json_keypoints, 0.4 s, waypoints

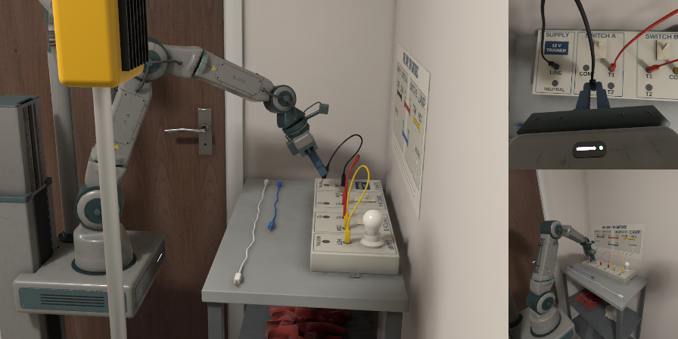R 615 166 983, 51 6 -86, 11 -99 0, 11. Base. Camera 595 -1491 1482, -9 95 -29, 100 10 0
{"arm": {"points": [553.7, 159.4, 1085.4, 613.5, 181.5, 982.6, 616.9, 150.9, 982.6]}, "base": [0.0, 0.0, 0.000]}

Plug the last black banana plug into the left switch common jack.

{"arm": {"points": [579.9, 188.8, 1046.0, 664.3, 198.9, 960.7, 664.2, 178.9, 960.6]}}
